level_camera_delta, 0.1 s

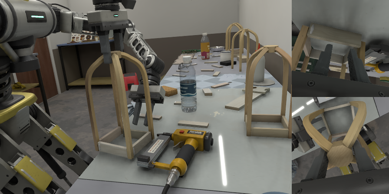R -95 82 661, 0 100 0, -51 0 -86, 44. L -45 303 722, -28 76 -58, 90 0 -43, 30. Base. Camera 359, -3 29 96, 100 9 0

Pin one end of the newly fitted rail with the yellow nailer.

R503500500500496500490 L500500500
